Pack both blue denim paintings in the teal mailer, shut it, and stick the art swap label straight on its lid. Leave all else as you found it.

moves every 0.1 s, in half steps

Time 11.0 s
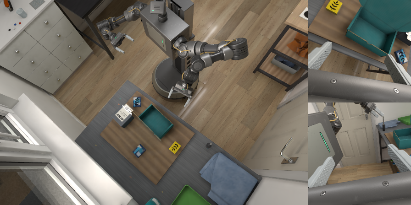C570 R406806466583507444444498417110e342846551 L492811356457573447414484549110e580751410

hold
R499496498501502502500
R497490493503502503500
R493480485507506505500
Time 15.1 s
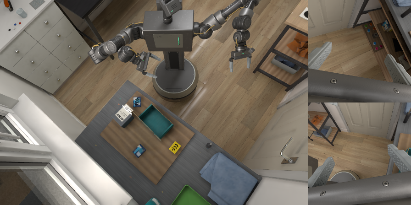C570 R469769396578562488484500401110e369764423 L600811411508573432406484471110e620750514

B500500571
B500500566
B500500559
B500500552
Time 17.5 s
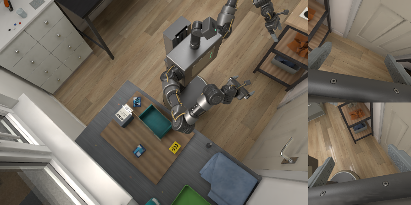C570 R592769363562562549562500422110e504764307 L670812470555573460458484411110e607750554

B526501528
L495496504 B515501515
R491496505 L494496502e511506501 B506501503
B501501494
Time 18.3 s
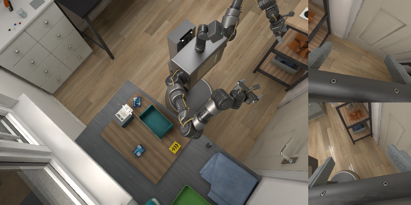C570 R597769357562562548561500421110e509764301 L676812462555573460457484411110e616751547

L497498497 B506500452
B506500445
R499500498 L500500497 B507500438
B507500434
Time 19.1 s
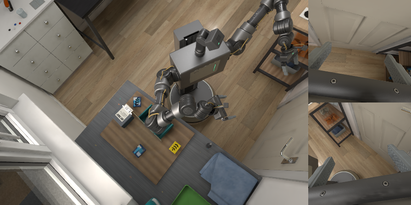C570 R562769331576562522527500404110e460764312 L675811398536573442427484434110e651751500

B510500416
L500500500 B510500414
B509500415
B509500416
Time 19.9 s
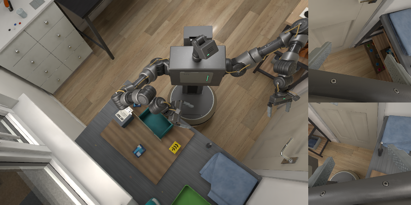C570 R512769319578562486483500402110e410765349 L644811330507573432405484472110e667750428

B507500437
B506500444
L503498503 B506500451
R503500500 B505501459
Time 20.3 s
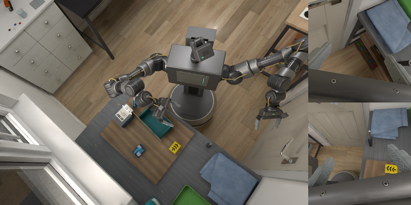C570 R492769321574561473465500406110e398765368 L623811309495573432402484490110e664751402

B504501467
L501500502 B503501476
B502501486
R503498500 L503500503 B501501494
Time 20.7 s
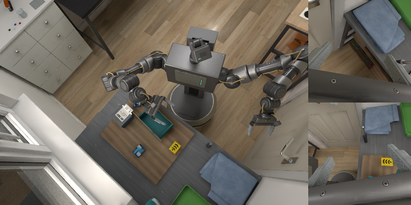C570 R482769323571561466456500410110e393764377 L611811299489573433401484499110e661751390

hold
hold
hold
hold
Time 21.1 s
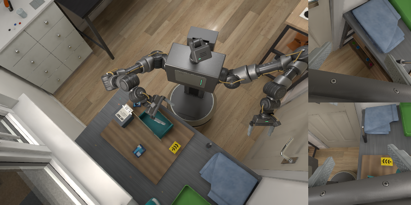C570 R482769323571562466456500410110e393764377 L611811299488573433401484499110e661751390

hold
hold
R493504495 B500500500
R483508488500502500500
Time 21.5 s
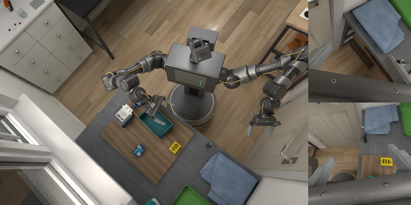C570 R482769323571562466456500410110e393765377 L611811299488573433401484499110e661751390

R468516477501504502500e487500516
R456522468501504502500e484498521
R442528460501504502500
R430532452503506503500
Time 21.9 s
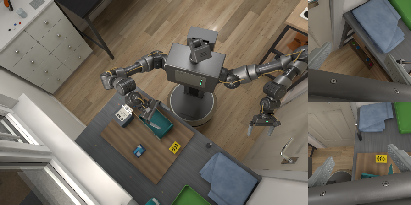C570 R473773317570562464454500411110e390765380 L611811299488573433401484499110e661751390

R419538442503508503500
R414540436501508504500
R411542435501510504500
R413542437504510505500
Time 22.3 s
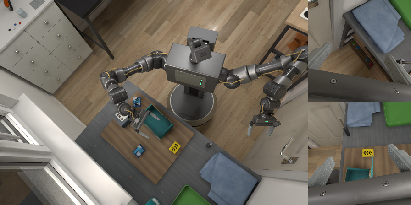C570 R456781304566565462449501414110e388768381 L611811299488573433401484499110e661751390

R415548437504510505500e505496496
R418552438502510506495e507494497
R422564442502512506500e504506492
R427576451502514506500
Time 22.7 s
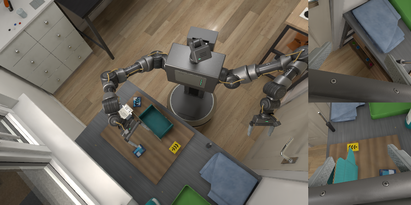C570 R439792292561568459443501418105e389768379 L611812299488573433401484499110e661751390

R441590463504512505500
R449602472504512505500
R459608482502512506500
R464612488502512506500
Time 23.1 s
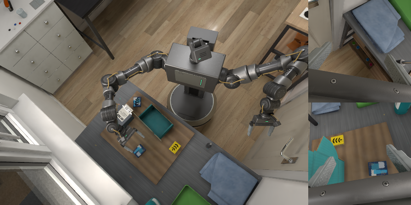C570 R429809286556570456438501422105e386777378 L611811299488573433401484499110e661751390

R468608490501510504500
R470608491503508503500
R472604491503508503500
R472596491503506503500
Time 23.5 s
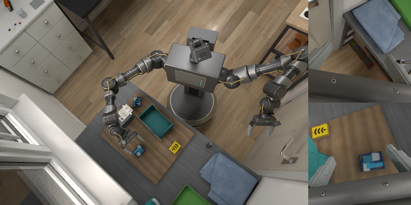C570 R422834284551573454432500427105e383789378 L611811299488573433401484499110e661751390

R477582493501506502500
R479564494501506502500
R486546496
R492528496500502503500
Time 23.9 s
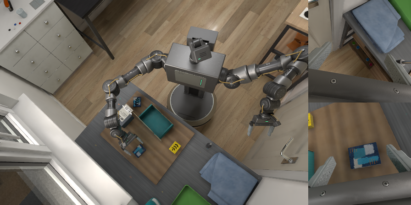C570 R418848282548574453430500429105e382797378 L611811299488573433401484499110e661751390

R496514498
hold
R500500500
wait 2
R505506496
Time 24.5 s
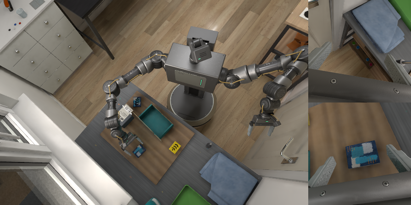C570 R417850282547574452429500429105e382797378 L611811299488573433401484499110e661751390

R509514492
R514528486
R515536480
R515538480
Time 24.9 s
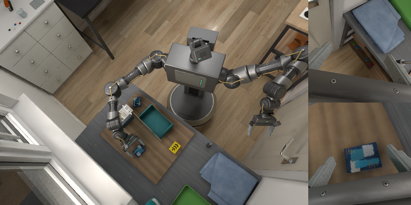C570 R420855279547574453429500429105e384800375 L611811299488573433401484499110e661751390

R515536483
R511534488
R508526494
R505520496
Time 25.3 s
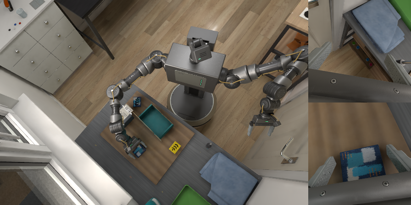C570 R422862277547574453429500429105e386804372 L611811299488573433401484499110e661751390

R502512499
R502506499
R500502500
hold
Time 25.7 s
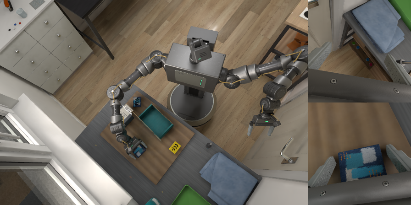C570 R423864276547574452429500429105e387805372 L611811299488573433401484499110e661751390

R498500501500500500474
hold
hold
hold
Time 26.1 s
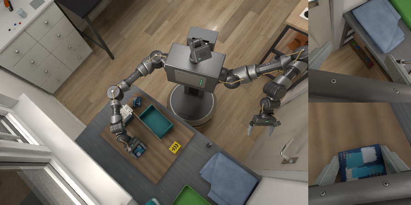C570 R422864276547574452429500429084e386805372 L611811299488573433401484499110e661751390

hold
hold
R500500500500500500494
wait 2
R500492500
R500484500
R500470500500502500500
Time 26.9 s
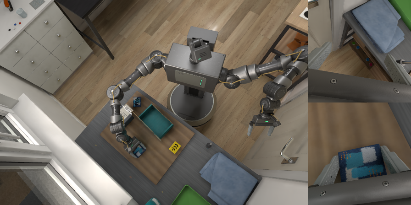C570 R422863276547574452429500429083e386804372 L611811299488573433401484499110e661751390

R503456500499504498500
R506436501499508498500
R508418504499514498500
R511402504497520500500
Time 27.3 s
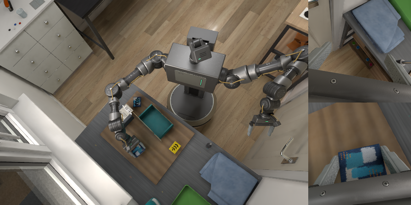C570 R423851276545574449425500434083e385799374 L611811299488573433401484499110e661751390

R514390504496522498500
R514390504496524498500
R514388504496524498500
R514388504496524498500
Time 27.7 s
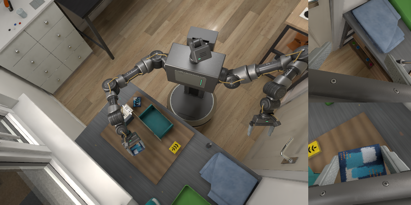C570 R426828277536571440415499447083e384789377 L611811299488573433401484499110e661751390

R514388504496524498500
R514388504496524498500
R514388504496524498500
R511394504497524497500e524432504
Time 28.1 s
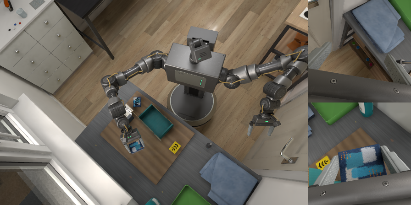C570 R429805278526569433407499463083e387777378 L611811299488573433401484499110e661751390

R511402504497522497500
R508418504496518498500
R508434504497514500500
R504454502499510498500
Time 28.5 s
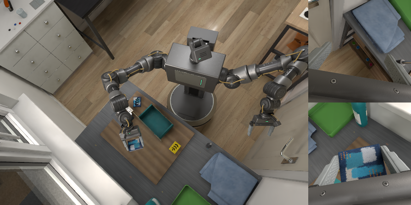C570 R431788279518567428403500475083e392765378 L611811299488573433401484499110e661751390

R501468502499508498500e514470504
R500484500
hold
hold
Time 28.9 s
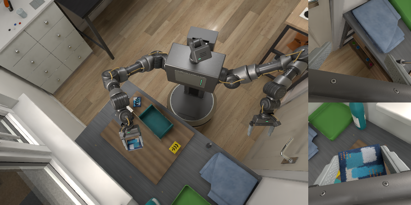C570 R431783279516567427402500479083e394761379 L611811299488573433401484499110e661751390

R500502500
hold
hold
B499500499
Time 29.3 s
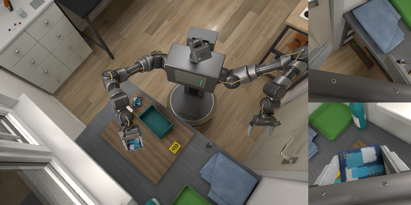C570 R431784279516567427402500479083e394762379 L611811299488573433401484499110e661751390

B492500493
B478500480
R499496508 Le493490503 B463501467
L499494511 B452502457
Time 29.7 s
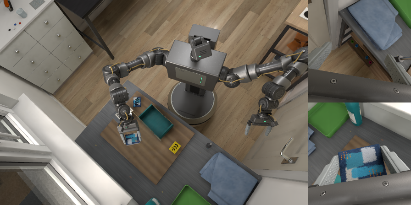C570 R427785287513567427402500483083e394762394 L608812299486574434401484503110e661750391

R500490516 B446502452
B443502451
R502502496 B446502453
B454502459
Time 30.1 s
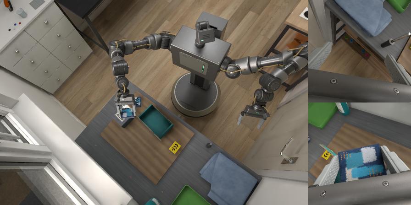C570 R417784331501567425400500499083e400762435 L597811313475573436403484519110e664749393

B466501469
R499502496 B482500484
R498506488 L499504493e507512497
hold
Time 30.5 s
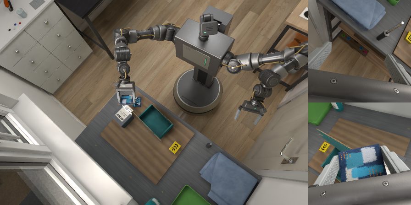C570 R415783348497566425400500505083e405762452 L594811319471573438405484525110e666750394

hold
hold
hold
hold
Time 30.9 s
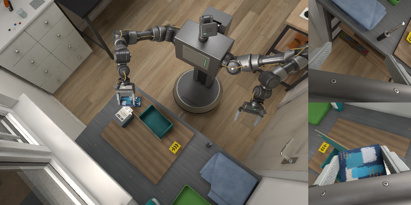C570 R415784346497567426400500505083e405762451 L594812318471573438405484525110e666751393

hold
hold
hold
hold
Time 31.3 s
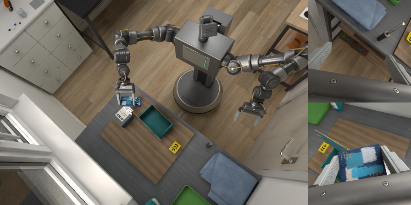C570 R415784346497567426400500505083e405762452 L594812318471573438405484525110e666751393

R505504503500502500500 L497498503498502501500e498496504
R513514500500506500500 L493500498498506501500e498496507
R523526500502510499500 L488500494496512501500e507508502
R534536501502514499500 L482500494493518503500
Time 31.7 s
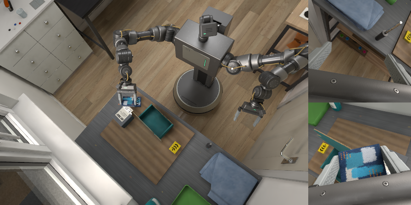C570 R417787346494567426400501509083e405762451 L593812318468572438406484529110e666751394

R547546503503520500500e511490486 L476500496490522503500
R555556504504524499500e521480478 L471500496488528504500
R561568499504526499500e535472467 L467500494487532506500
R561576492506528498500e546470452 L465500492487532506500
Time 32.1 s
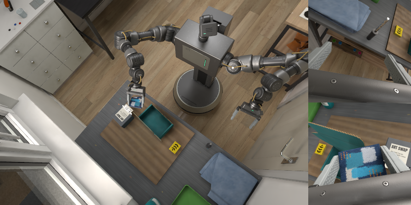C570 R428798346483569429403501524083e408760446 L587811317455566440414484548110e671761391

R556580480504528499500e558476435 L464500493487534506500
R550582470503530497500e568480425 L462500495487534506500
R545584461503528497500e574492417 L462500495485534507500
R540578454504528499500e579506413 L462500495485534507500
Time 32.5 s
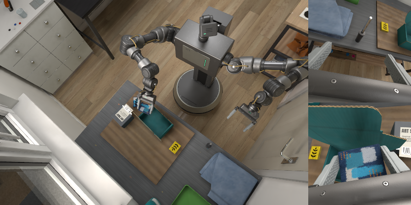C570 R438815341470571436410501543083e422756431 L579811315439558447428486568110e675773386

R539578450504526499500e587510414 L463498496485534507500
R538576448504526499500e588522415 L463500496487534506500
R535574445503526497500e587538417 L463498496487534506500
R531572444503526497500 L465500498487534506500
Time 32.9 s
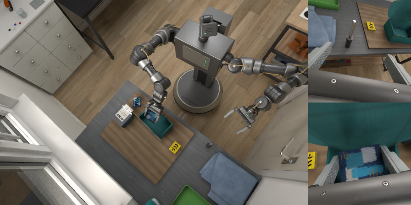C570 R446830330460573445420500559083e439760414 L572811314425550458447491584110e675781380

R525566446502524499500 L466500497487534506500
R516554453503520500500 L469500497487530506500
R509534467502512499500 L474498500489524506500
R505518481500506500500 L478498502493520503500
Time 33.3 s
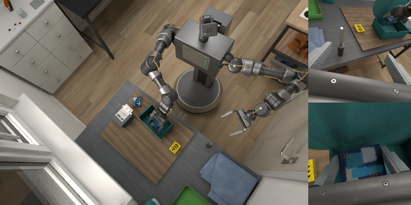C570 R450842320453574453429500570083e453771402 L566812314415544471467498594110e674785374

R501506494 L486498501494514502500
L488500502496510501500
R498500501 L496500501
hold
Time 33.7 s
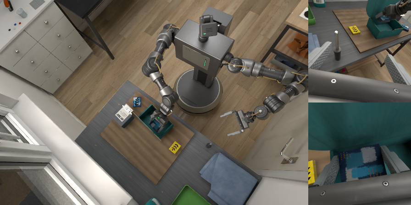C570 R450843319452574453429500571083e454772401 L563812314413542476474500597110e673787372

hold
hold
R497508500
R496520498
R496536495
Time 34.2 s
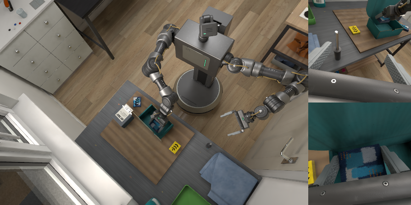C570 R450844319452574453429500571083e454773401 L564811314413542476474500597110e673787372

R495548494
R494556492
R492556494
R493550495
